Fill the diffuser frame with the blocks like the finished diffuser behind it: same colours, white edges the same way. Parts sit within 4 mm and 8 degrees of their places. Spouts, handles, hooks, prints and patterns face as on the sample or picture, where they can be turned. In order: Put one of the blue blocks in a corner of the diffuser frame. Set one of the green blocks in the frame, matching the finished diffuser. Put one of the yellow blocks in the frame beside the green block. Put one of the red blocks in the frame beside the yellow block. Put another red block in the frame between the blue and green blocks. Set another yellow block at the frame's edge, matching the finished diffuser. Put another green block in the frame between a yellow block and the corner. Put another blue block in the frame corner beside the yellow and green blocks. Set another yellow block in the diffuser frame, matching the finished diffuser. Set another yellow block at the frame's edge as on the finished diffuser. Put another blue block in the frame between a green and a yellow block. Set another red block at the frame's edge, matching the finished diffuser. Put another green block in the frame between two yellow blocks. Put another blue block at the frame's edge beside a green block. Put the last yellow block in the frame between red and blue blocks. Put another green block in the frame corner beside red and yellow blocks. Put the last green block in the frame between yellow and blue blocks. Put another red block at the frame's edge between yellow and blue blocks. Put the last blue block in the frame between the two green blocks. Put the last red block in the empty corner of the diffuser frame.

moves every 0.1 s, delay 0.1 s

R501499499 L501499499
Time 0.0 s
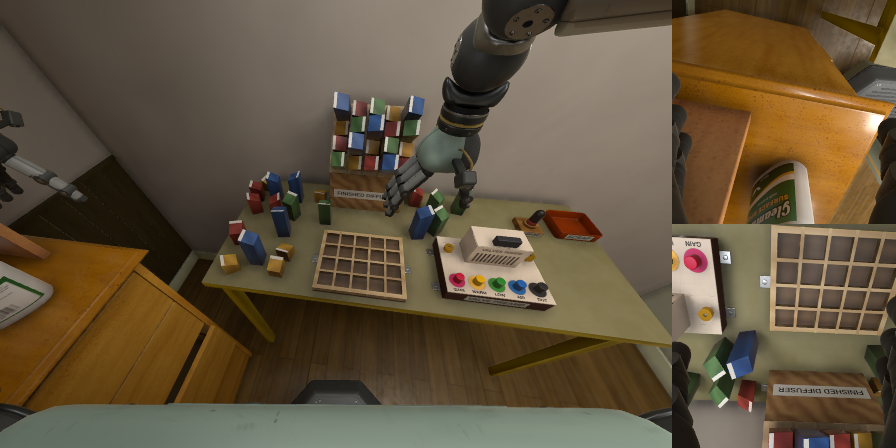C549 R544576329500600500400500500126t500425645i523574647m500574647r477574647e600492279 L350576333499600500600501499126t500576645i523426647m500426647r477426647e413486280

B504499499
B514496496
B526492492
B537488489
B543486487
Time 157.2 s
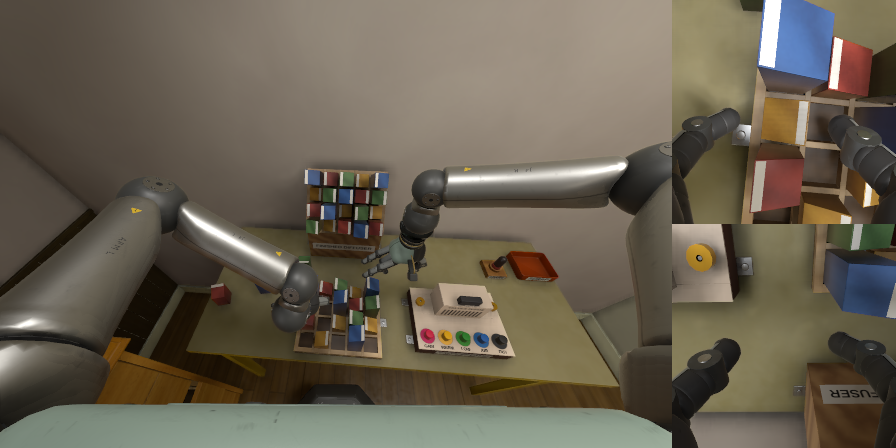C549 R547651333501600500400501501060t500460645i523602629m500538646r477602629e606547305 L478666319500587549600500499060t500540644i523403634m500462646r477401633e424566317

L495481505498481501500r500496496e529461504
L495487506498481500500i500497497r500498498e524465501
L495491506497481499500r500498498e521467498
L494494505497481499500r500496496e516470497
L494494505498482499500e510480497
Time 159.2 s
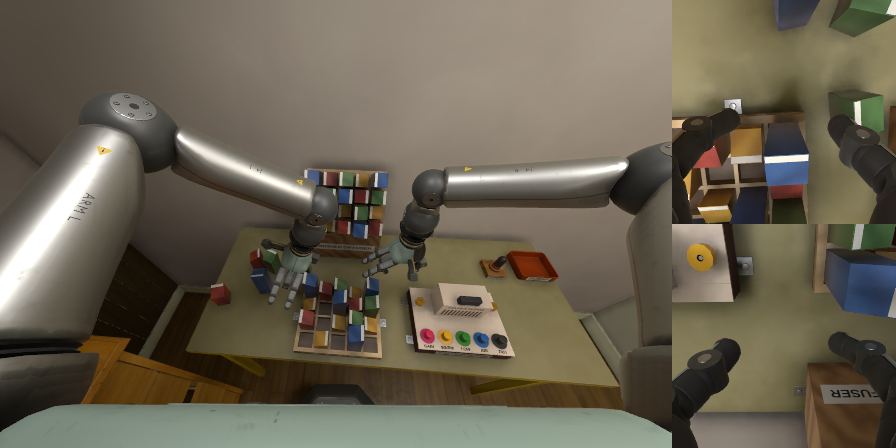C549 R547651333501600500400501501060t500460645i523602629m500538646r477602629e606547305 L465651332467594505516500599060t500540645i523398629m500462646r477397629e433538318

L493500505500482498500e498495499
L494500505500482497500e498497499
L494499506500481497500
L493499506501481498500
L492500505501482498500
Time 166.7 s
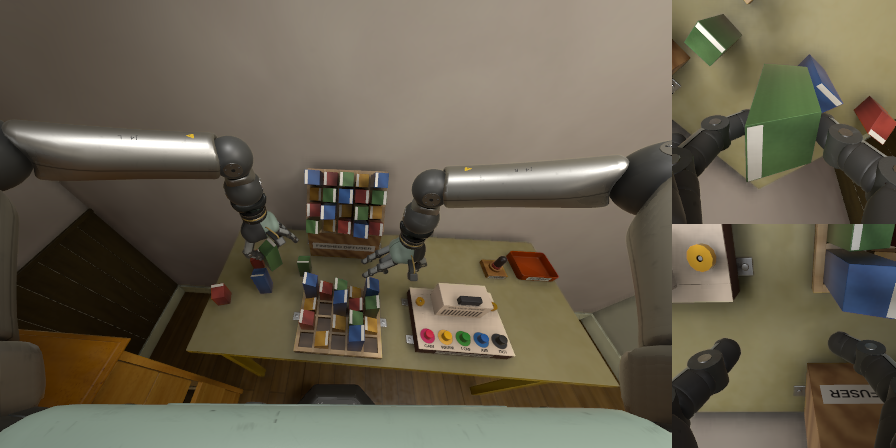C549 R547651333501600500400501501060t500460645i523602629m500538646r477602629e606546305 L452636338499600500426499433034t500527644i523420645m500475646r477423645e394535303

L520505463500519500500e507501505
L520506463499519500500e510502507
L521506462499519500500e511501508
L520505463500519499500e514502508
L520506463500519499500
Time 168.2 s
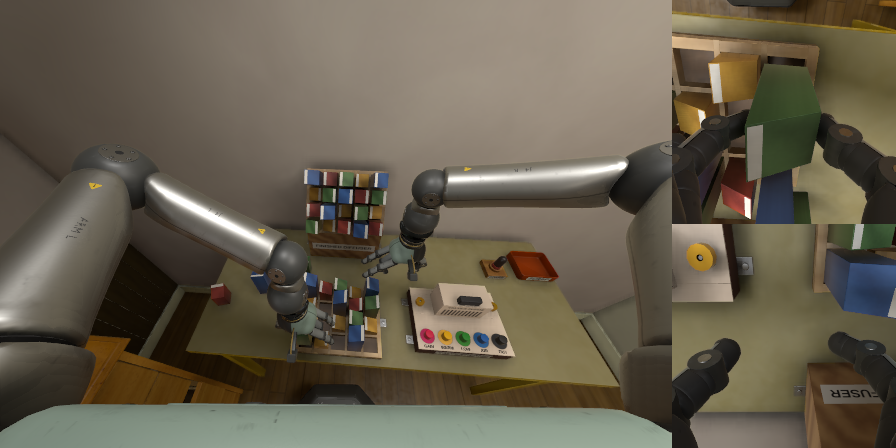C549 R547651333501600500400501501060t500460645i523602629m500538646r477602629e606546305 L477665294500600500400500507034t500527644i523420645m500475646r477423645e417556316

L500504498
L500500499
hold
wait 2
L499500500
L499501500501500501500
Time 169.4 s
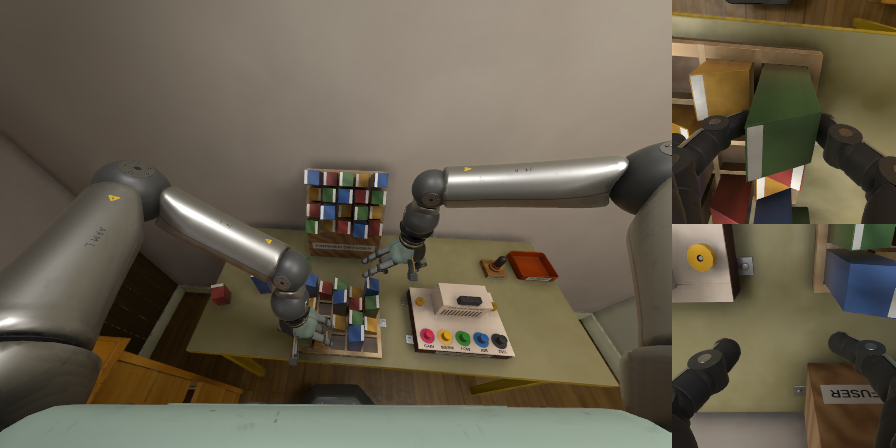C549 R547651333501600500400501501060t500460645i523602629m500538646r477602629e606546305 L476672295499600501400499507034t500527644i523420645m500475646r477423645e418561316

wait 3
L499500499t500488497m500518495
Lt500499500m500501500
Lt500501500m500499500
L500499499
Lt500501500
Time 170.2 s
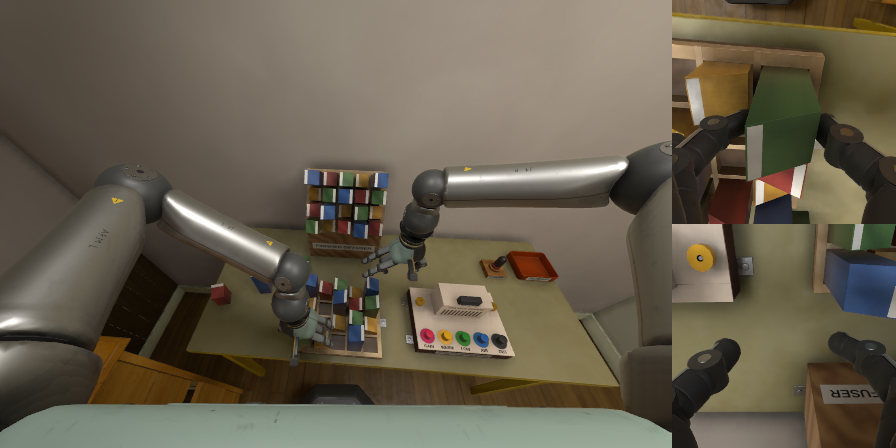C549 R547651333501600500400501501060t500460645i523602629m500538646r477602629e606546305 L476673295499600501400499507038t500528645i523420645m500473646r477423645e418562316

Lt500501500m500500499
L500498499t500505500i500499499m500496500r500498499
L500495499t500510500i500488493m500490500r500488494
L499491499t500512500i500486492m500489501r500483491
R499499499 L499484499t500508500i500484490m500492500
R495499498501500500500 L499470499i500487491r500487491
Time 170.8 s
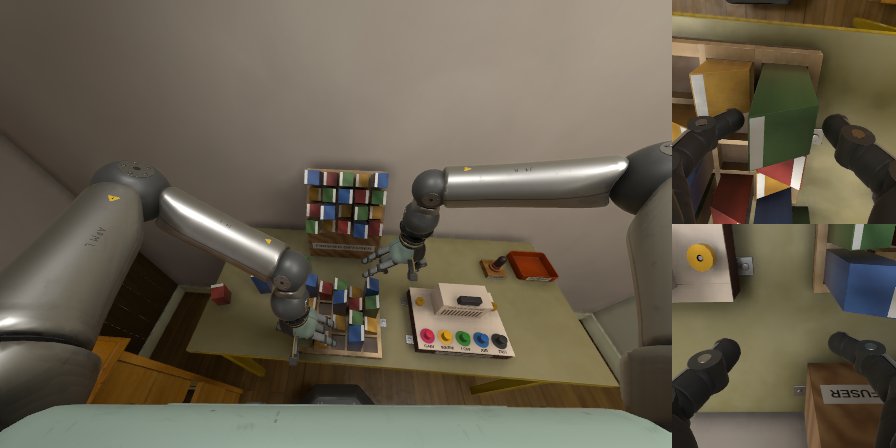C549 R547651333501600500400501501060t500460645i523602629m500538646r477602629e606546305 L476670295499600501400499507056t500538645i523410639m500464646r477410639e418561316

R489499497502500500500 L496459500i500491492m500499500r500492493
R478499497504500500500 L487460505500499501500i500494495r500493494e482466494
R468500497505500500500 L475469510500498502500r500495496e474470489
R463500498506500500500 L463482516499496503500i500498498e464479484
R459499499506500500500 L455490521500495504500e459487481
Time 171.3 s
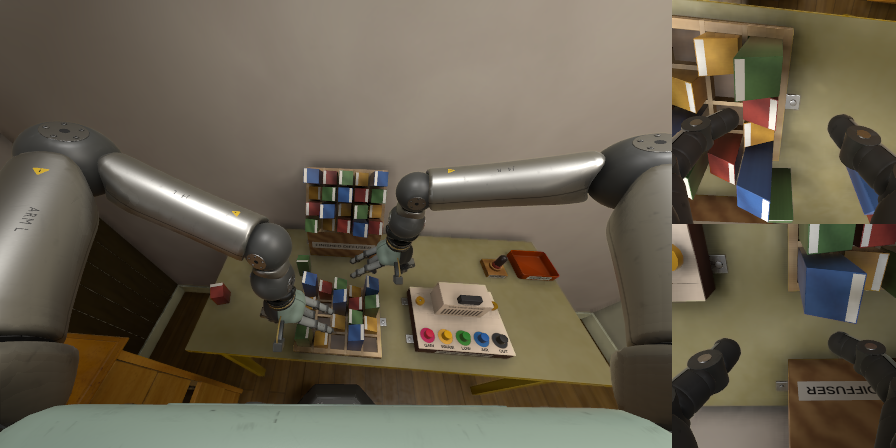C549 R536650333501600506400500501060t500460645i523602629m500538646r477602629e600547309 L468651298497600501400497505060t500540645i523398630m500462646r477398630e410545314

R458501499506500500500 L452495522500495504500e462490479
R459501501507500500500 L453495522500496504500e466492478
R460501503507500501500 L453494522500496505500r500499499
R460502505507500501500 L453494522500495505500
R462504508507500500500 L454494522500495504500
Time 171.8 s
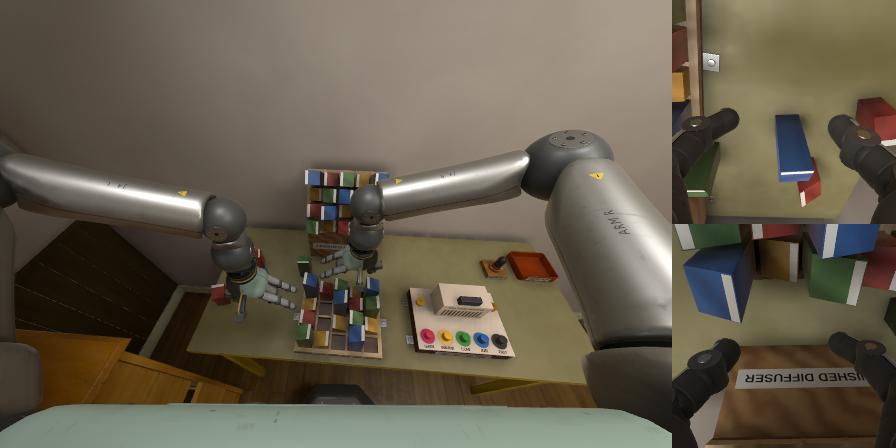C549 R514652334500598518400500501060t500460645i523602629m500538646r477602629e581549317 L443649311490599500401490496060t500540645i523398629m500462646r477399630e390541301

R462505509506499500500e460504506 L453495521500495504500
R462505510504499500500 L453495522500495505500r500498498e482495482
R463505513503500500500 L454495522500495505500e487495486
R464506515 L455499522500496505500e492499491
R465507515 L457506520499496504500e494504494
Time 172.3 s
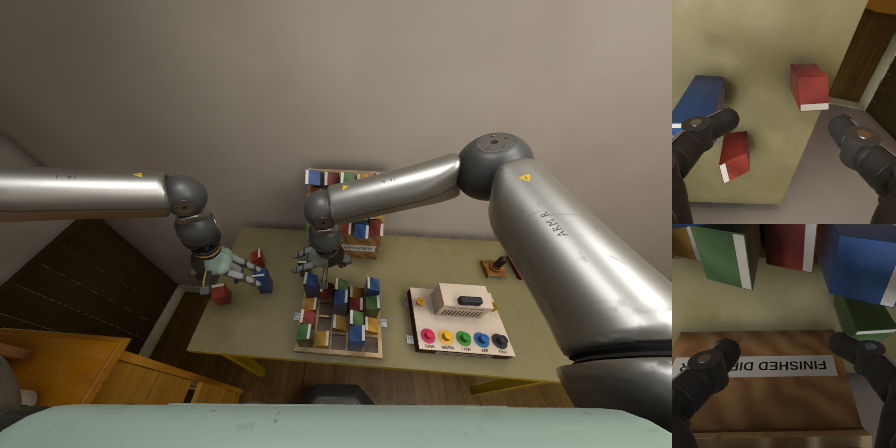C549 R493655341501597526400501500060t500460645i523602629m500538646r477602629e559551320 L417647323483598498402483487060t500540645i523398629m500462646r477399631e378539290

R466506518 L466518517500496503500
R467506518 L476531511500497503500
R473507516 L488538505e504527509
R480508513 L498538501e504532508
R488507508 L502529498e501528504
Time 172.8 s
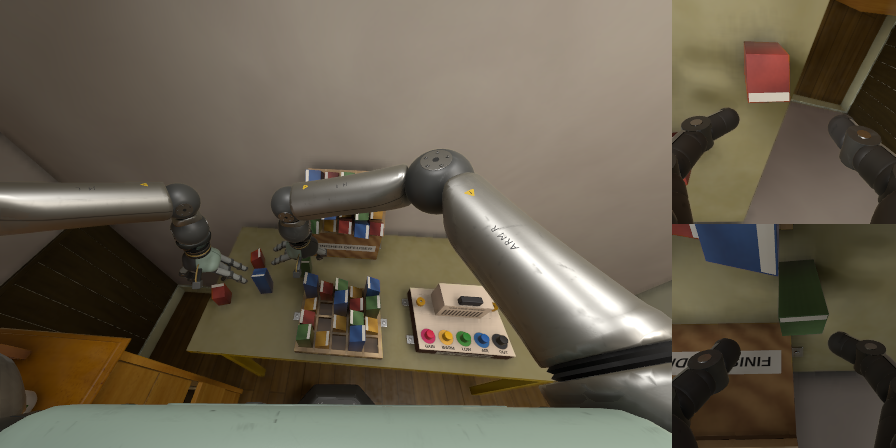C549 R475660350501597526400501501060t500460645i523602629m500538646r477602629e540557317 L402661330479598495404478482060t500540645i523398629m500462646r477399631e377546289

R494504503 L502518498
R499502500 L501507498
R501501499
R501499499
hold
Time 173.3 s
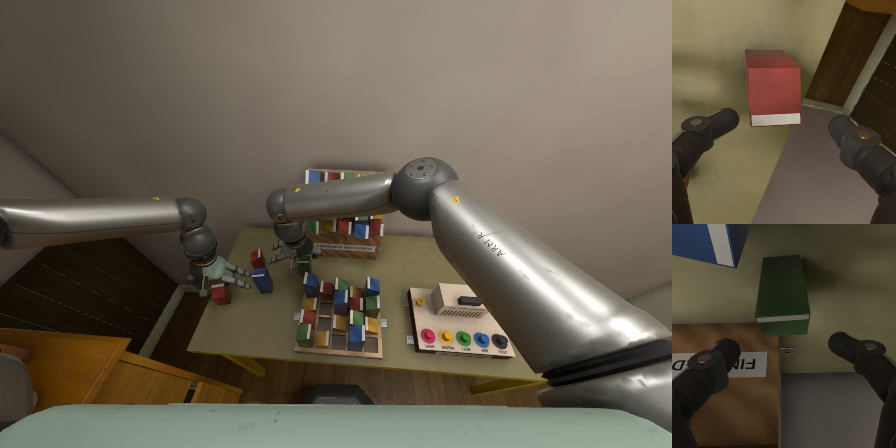C549 R472662352500597526400500500060t500460645i523602629m500538646r477602629e535559316 L403669330479598496404478482060t500540645i523398629m500462646r477399631e377554290

hold
L501499499
R503499499 L502499499
L503499499
R503499499
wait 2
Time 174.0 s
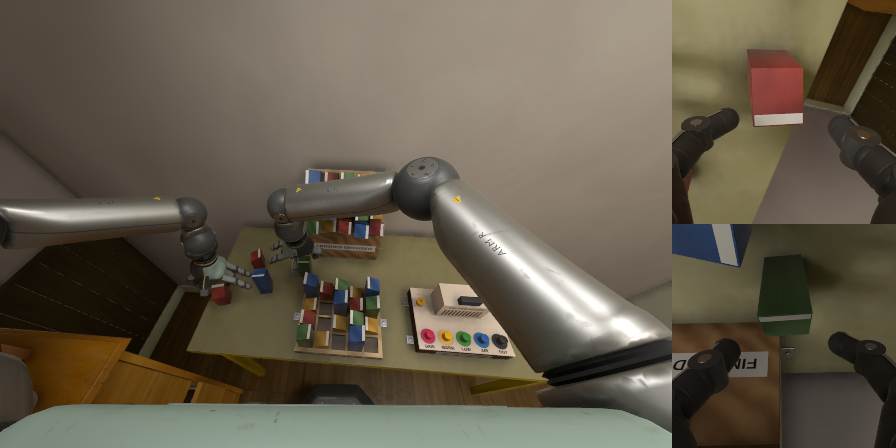C549 R473662352500597526400500500060t500460645i523602629m500538646r477602629e536559316 L403669330479598496404478482060t500540645i523398629m500462646r477399631e377554290

hold
R499511499t500503500m500497500
R499521499t500506500m500493500
R499522498t500510500m500490500 L501499500
R500515499t500512500m500489500
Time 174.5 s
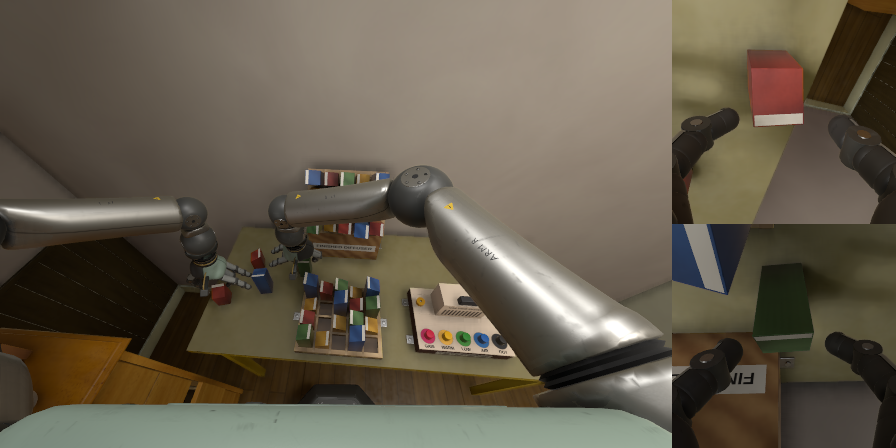C549 R472668352501597526400501500053t500463645i523602629m500534647r477602629e535563315 L403669330479598496404478482060t500540645i523398629m500462646r477399631e377554290

R501509499t500502500m500497500
R501504499t500509498i500497503m500486496r500497503
R501501499t500501500i500501500m500498500r500501500
Rm500501500
R501496499t500508499i500498501m500489498r500499500
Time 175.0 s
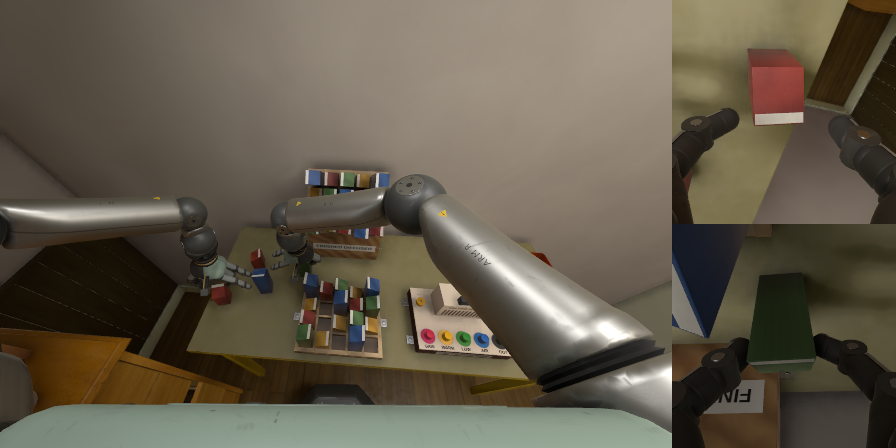C549 R472672352501597526400500500038t500470644i523603629m500526646r477602630e533566314 L403669330479598496404478482060t500540645i523398629m500462646r477399631e377554291

R501492499t500517495i500495504m500475491r500496503
R501485499t500523492i500493505m500466485r500494505
R501479498i500494504r500494504
R501478498t500524491i500496503m500466485r500496503
R502481499t500523492i500498501r500497502
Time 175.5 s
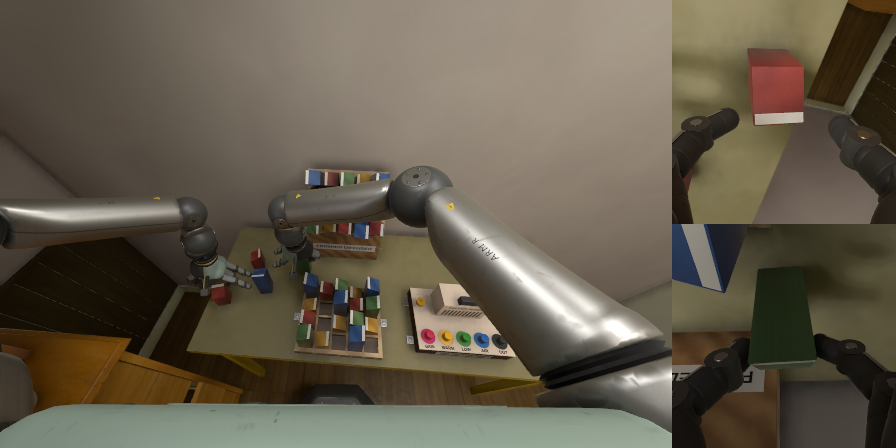C549 R472665352500597526400500500034t500472644i523590639m500524646r477592638e535563315 L403669330479598496404478482060t500540645i523398629m500462646r477399631e377554290

R502488499r500499501
Ri500501499
hold
hold
R502491497500498501500
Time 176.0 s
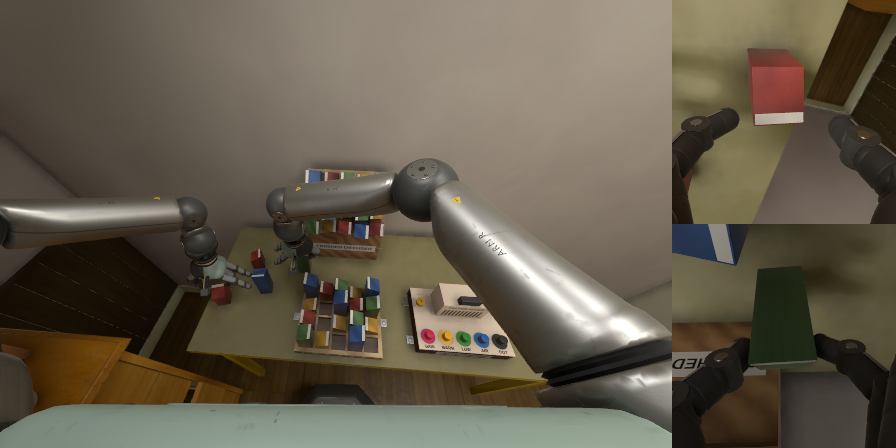C549 R472662352500597526400500500034t500473644i523585642m500524646r477589640e536560316 L403669330479598496404478482060t500540645i523398629m500462646r477399631e377554290

R504482494501494501500e507485504
R507469491501490500500
R510458487501487500500
R510452486501484500500
R511455485500482500500
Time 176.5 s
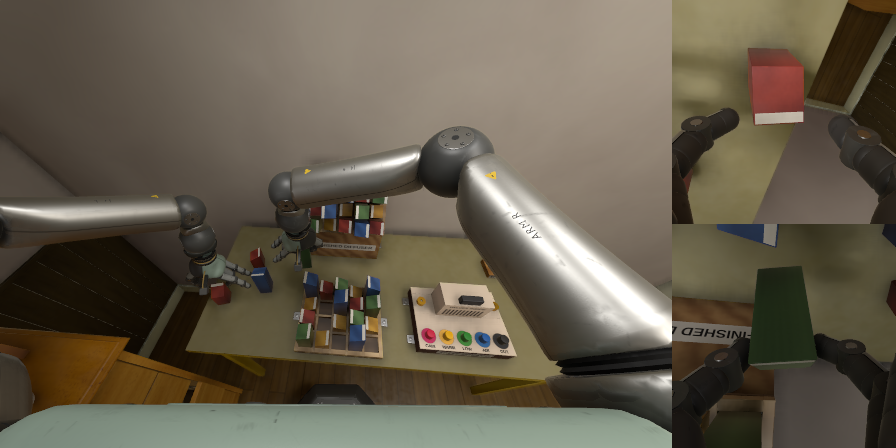C549 R475645348495596527401500483034t500473644i523585643m500524646r477589640e544548318 L403667330479598496404478482060t500540645i523398629m500462646r477399631e377554290

R511466484500482500500
R511479484501482500500
R510489485501483500500
R511493486500483500500e520493500
R511496485500482501500e521492499
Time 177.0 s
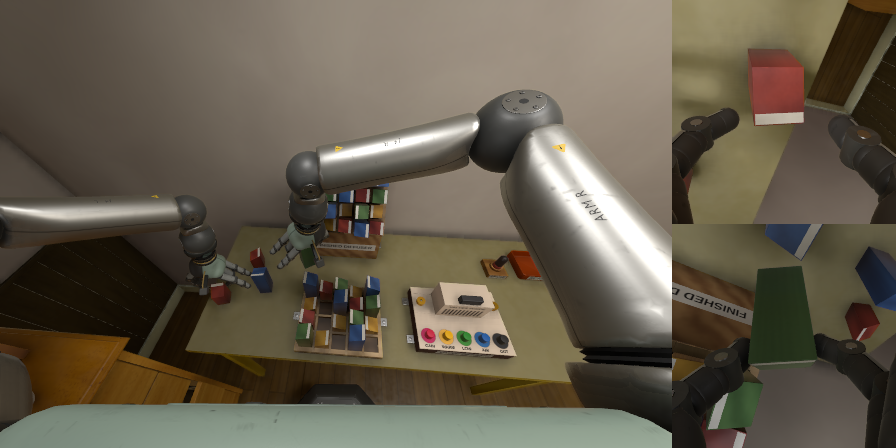C549 R480632340486596525413500451034t500473644i523585643m500524646r477589640e557537318 L403668330479598496404478482060t500540645i523398629m500462646r477399631e377554290

R511498485501482501500e521496499
R511499484501482501500e521501499
R511499485500482501500e520500498
R511502484500482501500
R511502485500482501500
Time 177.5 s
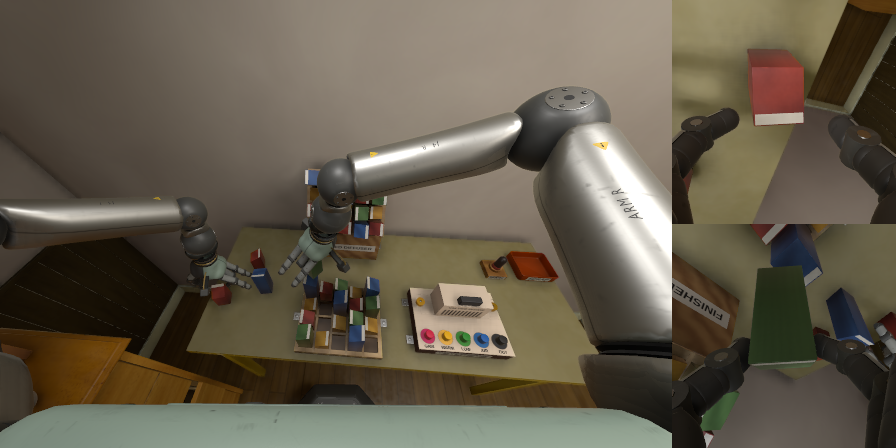C549 R485633333476595520435500424034t500473644i523585643m500524646r477589640e569536317 L403669330479598496404478482060t500540645i523398629m500462646r477399631e377554291

R511502485500482501500
R510503485501482501500
R510505485501483501500
R510505485500483501500
R510506485500482501500
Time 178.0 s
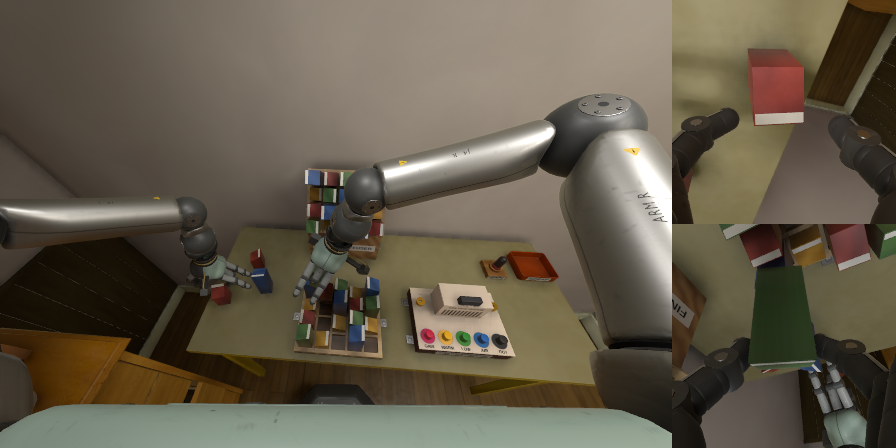C549 R490635325469594512464500407034t500473644i523585643m500524646r477589640e579537316 L403669330479598496404478482060t500540645i523398629m500462646r477399631e377554291

R511508486500482501500e513504497
R509511488500485501500e509505498
R508517489500488501500e505511500
R505530493500493501500e502521502
R503542496500497500500e497530504
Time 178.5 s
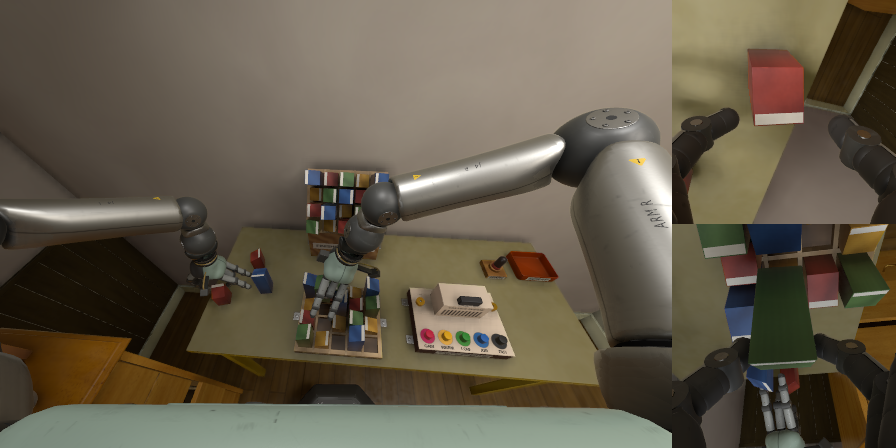C549 R494643318466594502492500400034t500473644i523585643m500524646r477589640e585541315 L403669330479598496404478482060t500540645i523398629m500462646r477399631e377555291

R501545498500499500500e492533505
R500539500e494527503
R502530499e496519502
R502518498e498514500 Le500503501
R501506499e499506500
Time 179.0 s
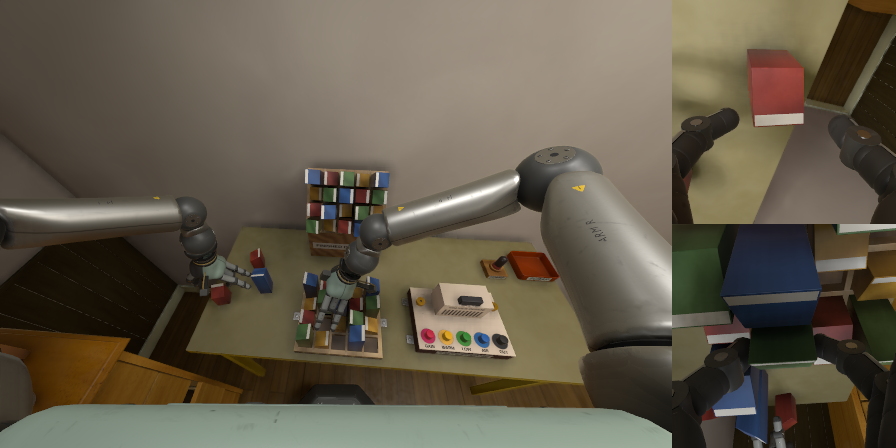C549 R495663318466594502493499400034t500473644i523585643m500524646r477589640e583555316 L403668330479598496404478483060t500540645i523398629m500462646r477399631e377554290

hold
hold
hold
L500510499t500498500m500502500r500498498
L500521498t500495500m500505500
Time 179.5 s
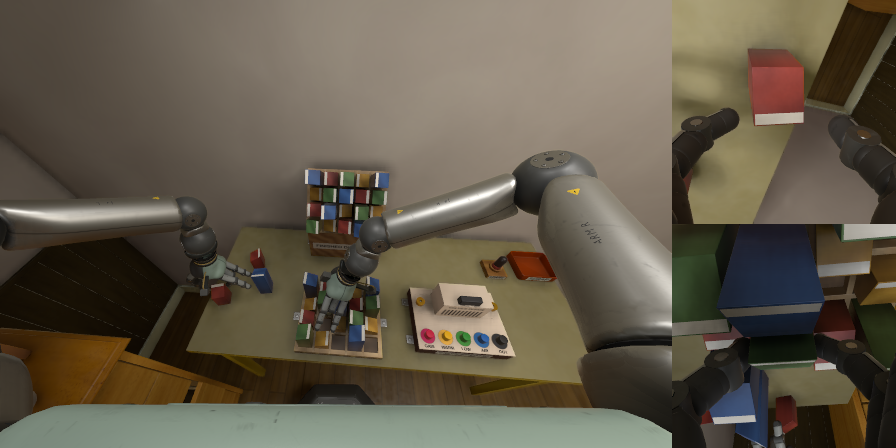C549 R494665318466594502493499400034t500473644i523585643m500524646r477589640e583557316 L403669330479598496404478482060t500540645i523398629m500462646r477399631e376555290

L501522498t500491500m500508500
L501515500t500489500m500511500
L501509499t500489500m500511500
R500499499500499500500 L501504498t500495499i500501501m500508498r500499499e501509500
R500500499 Lt500501500i500499500m500500501r500498498
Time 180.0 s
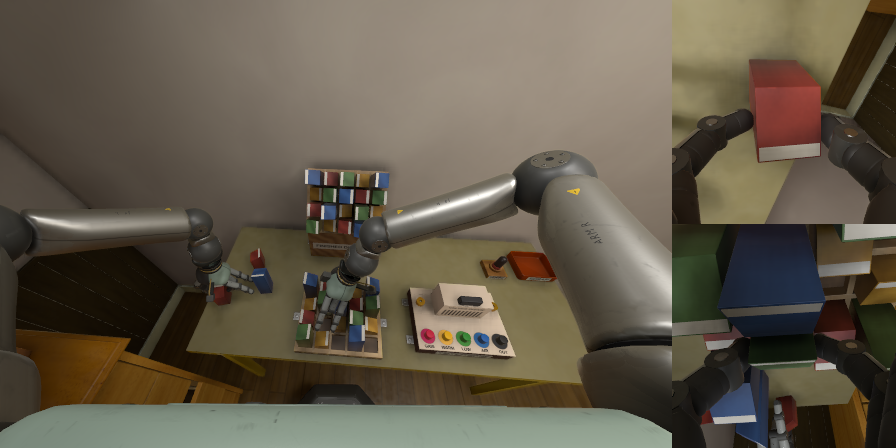C549 R495665318466594502493499400034t500473644i523585643m500524646r477589640e583557316 L403678330479598496404478483039t500530645i523398629m500473646r477400631e379560292

L500500499t500492498i500502502m500513497r500499499
R501502499 Lt500482495i500505504m500525492r500501501
R501505500 L501499499500500501500t500475492i500506505m500534485r500505504
R501506499 L501496499i500506505r500507505
R501506499 L500492499t500476492i500506505m500534485r500507505
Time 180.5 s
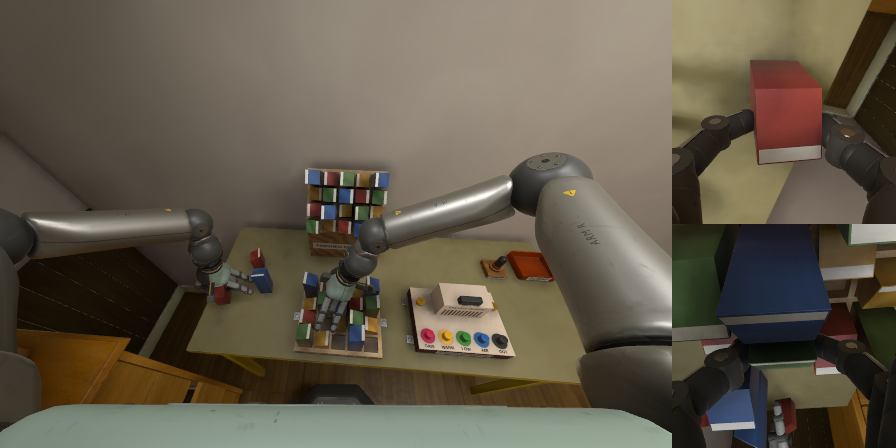C549 R494667318466594501494499400034t500473644i523585643m500524646r477589640e582557316 L403678330478598496404478483035t500528644i523402633m500474646r477403634e378561292

R501505499 L500485499t500477492i500506505r500507505
R501503499 L501479498i500507505r500507504
R501502499 L501477499i500507504r500507504
R501501499 L502480499
L501488500i500506503r500505503
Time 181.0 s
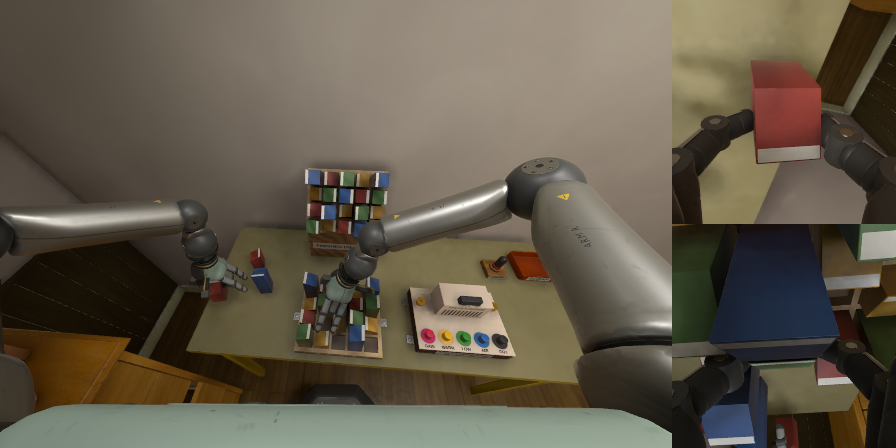C549 R494669318466594501494499400034t500473644i523585643m500524646r477589640e582560316 L402670330478597496404478483035t500527644i523412640m500474646r477414641e376558290

L501496499i500507504r500505503
hold
Li500506503r500502501
Rt500518494i500503498m500474490 L501497499
Rt500506499i500501499m500491498 L502491498
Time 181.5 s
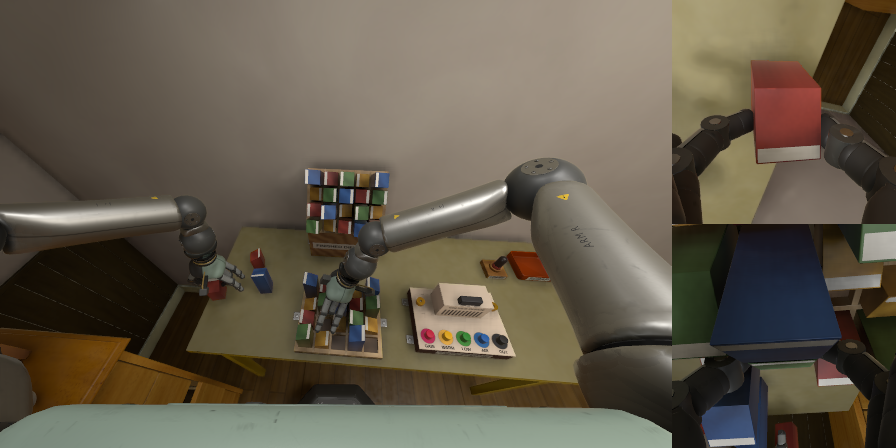C549 R494669318466594501494499400034t500473644i523585643m500524646r477589640e582560316 L403668330478597496404478483035t500527644i523420644m500474646r477419644e376557289

Rt500499500i500501500m500500501 L504482498500502500500
R501499499501501500500m500501500 L509469496500504500500
Rt500499500 L515460493500507500500e500480499
Rt500499500m500500499 L524464490500512500500e503475503
Rt500497500i500502499m500503500r500502499 L531474487500516500500e510479509
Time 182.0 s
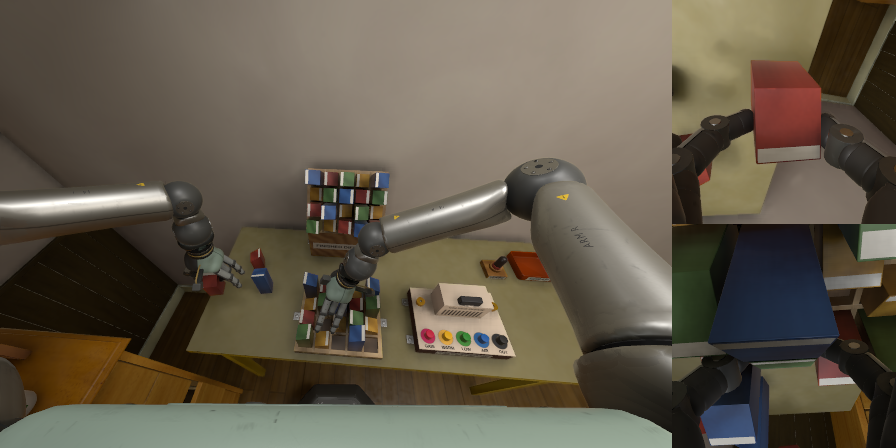C549 R494670318466594502493500400039t500470645i523585642m500527646r477589640e582560316 L407654328478598498403478491035t500527644i523421645m500474646r477419644e374551287

R501498499t500493500i500507495m500508500r500505496 L535485486500517500500e512488512
R501496499t500488500i500510493m500511500r500506496 L535493487499517500500e516490516
R501493499t500491500i500510493 L536496486499518500500e520487519
R502490499500499500500t500495500r500511491 L536497485500518500500e521490519
R506479500i500504496 L536497485500518500500e520495518
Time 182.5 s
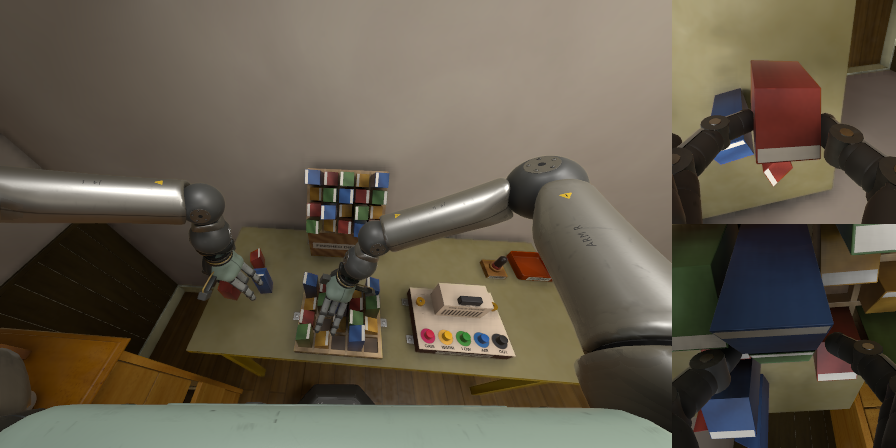C549 R494667318466594502493500400058t500461645i523594637m500537646r477593637e582559316 L426648321479598505405478524035t500527644i523421645m500474646r477419644e381542294

R511470501500500499500i500505495 L536497485499518499500e523498518
R522470503499500497500i500506494r500507494 L535497485499518499500e523499517
R531473506499500495500 L535497486500518499500e525499517
R537481507500500494500i500504497r500504496 L535497486500517500500e531495519
R541487508500500494500i500501500 L536497486500518500500e537488519
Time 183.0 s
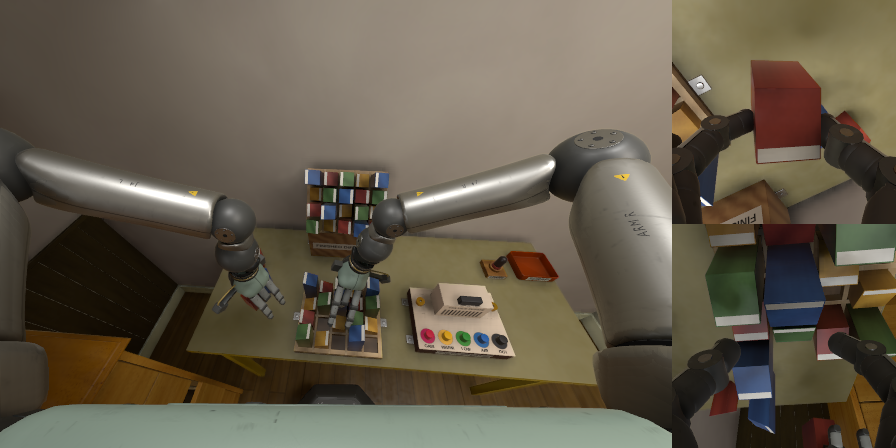C549 R505653321471596502494500400060t500461645i523601630m500538646r477602630e589548314 L445647314482598512419479555035t500527644i523421645m500474646r477419644e394540304

R542494508499500494500i500501500 L535497486500518499500e535489515
R544497508499500493500 L536497485499518499500e535495514
R543498508500500493500 L535497486499518500500
R542499509500500493500 L534498486500518500500
R543500509500500493500 L534498485500518499500
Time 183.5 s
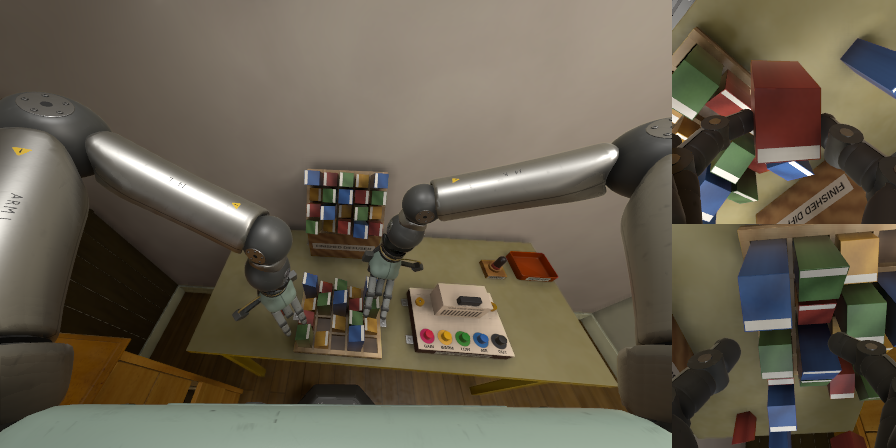C549 R529652326483598501494500400060t500461645i523603629m500538646r477602629e600541308 L464647307487598516442479579035t500527644i523421645m500474646r477419644e413536313

R542499508500500493500 L534497485500518499500
R542499508500500493500e517502489 L535497485500518500500
R541499508500500493500e515504490 L534498485500518500500
R536499507499500494500 L534498486500518499500
R529499506500500495500 L534498486500518499500
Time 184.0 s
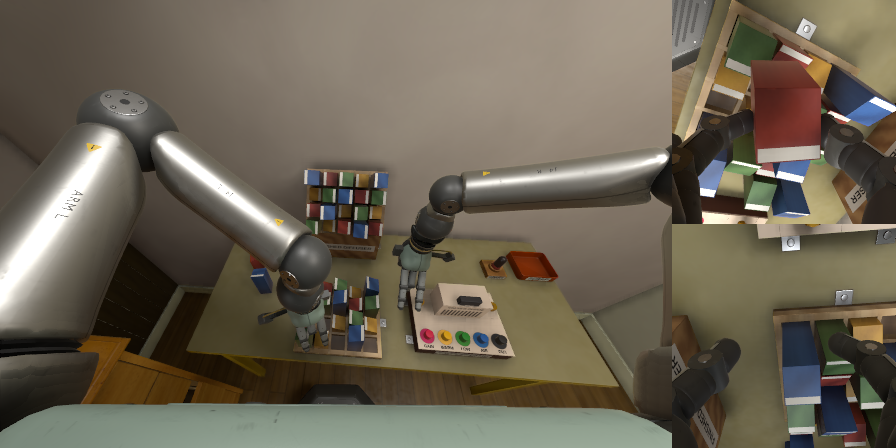C549 R552651331495600500494500400060t500461645i523603629m500538646r477602629e610540301 L483646300493598519472480594035t500527644i523421645m500474646r477419644e433537318

R520499504500500496500 L533498486500518500500e530507501
R512499502500500497500 L532500486500517500500
R504498500e501504500 L527506488499515500500
L521513491500512500500
R499500499 L512528494500507499500
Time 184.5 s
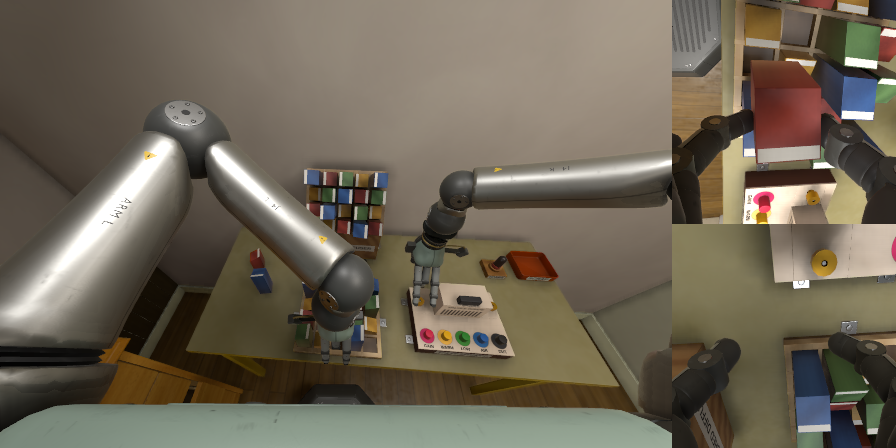C549 R560651333500600500494500400060t500461645i523603629m500538646r477602629e613540299 L500647293499598519503481598035t500527644i523421645m500474646r477419644e450540318

L505542497500503499500
L501546498
L499540499
L499529499
L499518498
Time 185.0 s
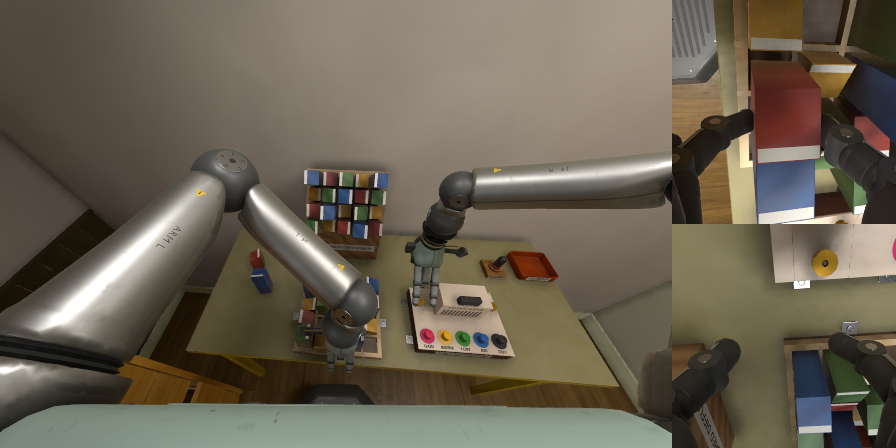C549 R560651333500600500494500400060t500461645i523603629m500538646r477602629e613540299 L503669292500598519507481598035t500527644i523421645m500474646r477419644e456557318

L499507499
hold
hold
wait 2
L499499498
R497499499 L497499498
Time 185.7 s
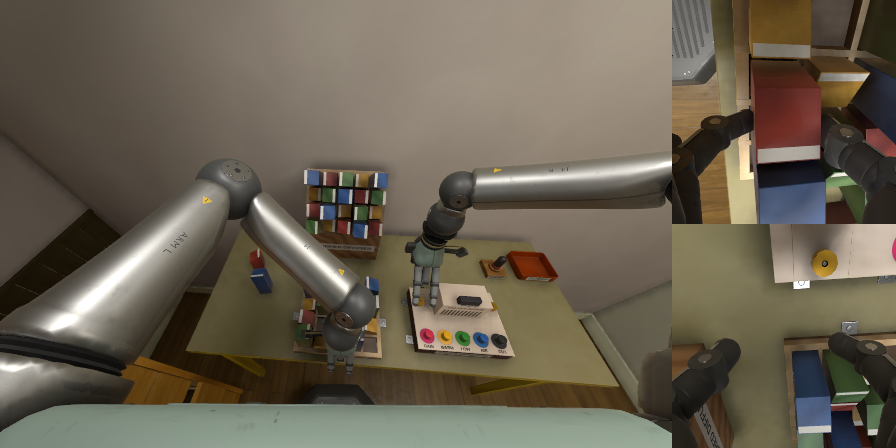C549 R560651333500600500494500400060t500461645i523603629m500538646r477602629e613540299 L503672292501598519507481598035t500527644i523421645m500474646r477419644e456561318

Le501495500
hold
hold
hold
L499500499500500501500
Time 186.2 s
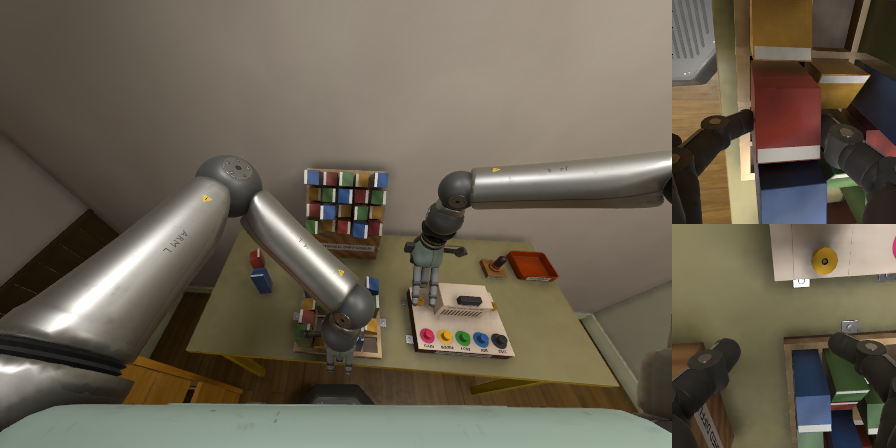C549 R560651333500600500494500400060t500461645i523603629m500538646r477602629e613540299 L503672292501598519507481598035t500527644i523421645m500474646r477419644e456560318

L499501500
L499505500
L499509499501500500500
L499509499
L499506499
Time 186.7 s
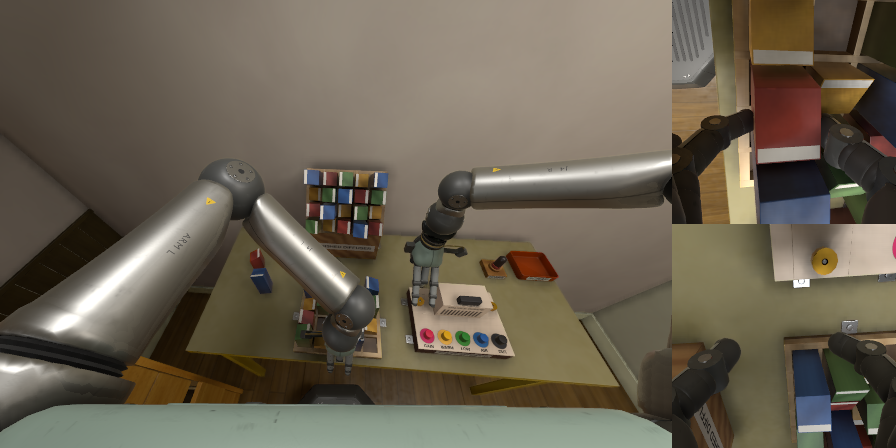C549 R560651333500600500494500400060t500461645i523603629m500538646r477602629e613540299 L503675292500598520508480598035t500527644i523421645m500474646r477419644e457562318

L499504499
hold
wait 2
Lt500488497m500519494
L499500499500499500500t500501500m500501500
Lm500499500
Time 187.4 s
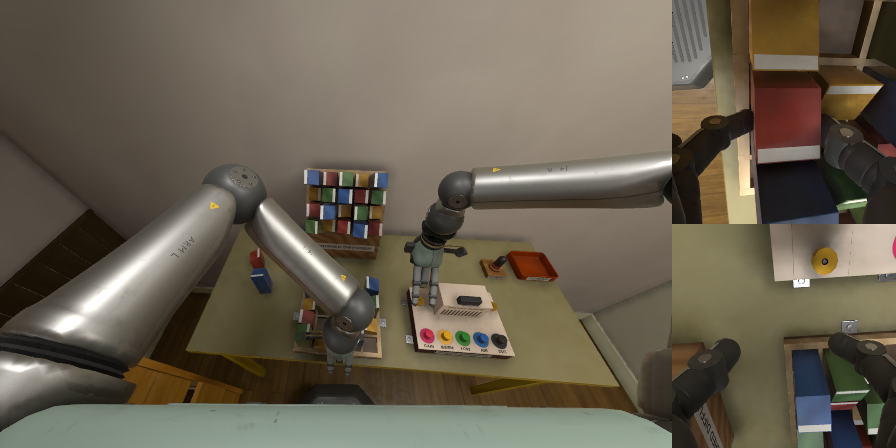C549 R560651333500600500494500400060t500461645i523603629m500538646r477602629e613540299 L503677293500598520508480598035t500527644i523421645m500474646r477419644e457563318

hold
Lt500500499
L499499499t500501500m500499500
L499497499t500504500i500498499m500495500r500499499
L500495499t500509500i500488493m500490500r500489493
L500491499t500511500i500484491m500490500r500484490
